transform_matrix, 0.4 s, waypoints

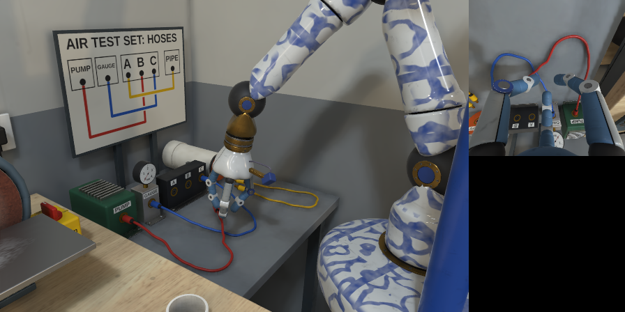R 381 247 100, 14 12 -98, 13 98 14, 27, tips 0 -22 146, 19 11 146, -19 11 146. Base. Camera -265 607 506, 80 -48 -36, -51 -86 1
matrix: -0.982 0.129 0.140 0.381 0.146 0.982 0.118 0.247 -0.122 0.136 -0.983 0.100; gripper: 0.027; thumb: 0.000 -0.022 0.146; index: 0.019 0.011 0.146; middle: -0.019 0.011 0.146
base: 0.000 0.000 0.000

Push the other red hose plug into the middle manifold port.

matrix: -0.948 0.293 0.122 0.513 0.300 0.953 0.039 0.197 -0.105 0.074 -0.992 0.091; gripper: 0.028; thumb: 0.000 -0.023 0.146; index: 0.020 0.012 0.146; middle: -0.019 0.012 0.146
